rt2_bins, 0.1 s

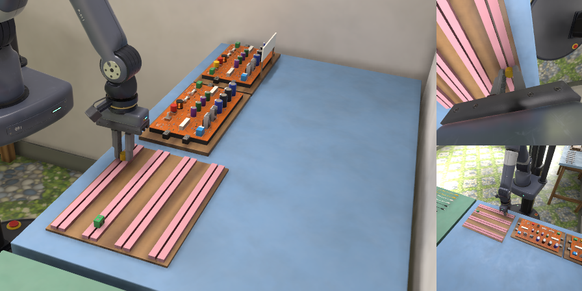R 412 64 24, 0 0 -100, -98 -20 0, 17. Base. Camera 1107 -740 696, -41 75 -52, 85 52 6

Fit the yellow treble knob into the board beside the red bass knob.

0 128 128 131 128 128 128 255 128 128 128
